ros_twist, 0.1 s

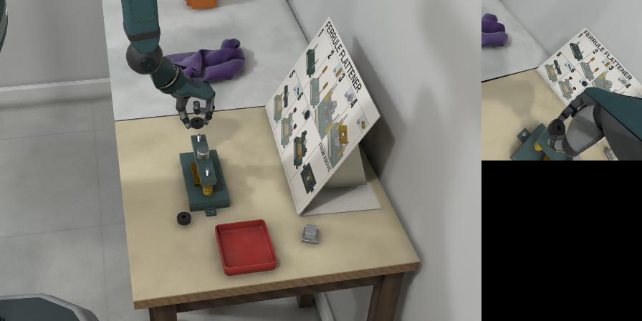R 527 130 125, 1 0 -100, 97 24 1, 15, tips 15 26 124, 16 66 125, 7 45 63. Base. Camera 469 -1228 1129, 9 77 -64, 99 -10 2

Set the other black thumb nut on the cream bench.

twist: {linear: {x: -0.013, y: 0.106, z: -0.129}, angular: {x: 0.00, y: -0.01, z: 0.26}}
gripper: {position: 0.000}
thumb: {thumb_x: 0.000, thumb_y: 0.000, thumb_z: 0.000}
index: {index_x: 0.000, index_y: 0.000, index_z: 0.000}
middle: {middle_x: 0.000, middle_y: 0.000, middle_z: 0.000}
cmd_vel: {linear: {x: 0.000, y: 0.000}, angular: {z: 0.00}}
